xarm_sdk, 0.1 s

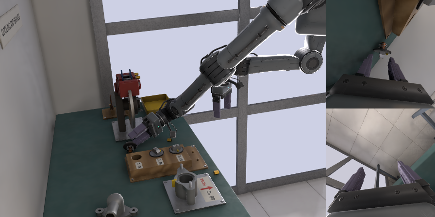R 391 30 70, 0 0 -100, 0 100 0, 94. L 616 373 41, 42 83 -37, -17 47 86, 45. Base. Camera -226 1343 715, 53 -75 -40, -83 -55 -7
right.set_servo_cartesian([390.8, 30.2, 70.1, -180.0, 0.0, 180.0])
right.set_gripper_position(850)
left.set_servo_cartesian([615.6, 373.2, 41.0, 113.3, 19.8, 161.5])
left.set_gripper_position(408)
base.move(0.0, 0.0, 0.0)

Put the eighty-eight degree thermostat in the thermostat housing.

right.set_servo_cartesian([390.8, 30.0, 70.1, -180.0, 0.0, 180.0])
left.set_servo_cartesian([616.5, 381.0, 38.0, 113.3, 19.8, 161.5])
base.move(0.1, 0.0, 0.0)
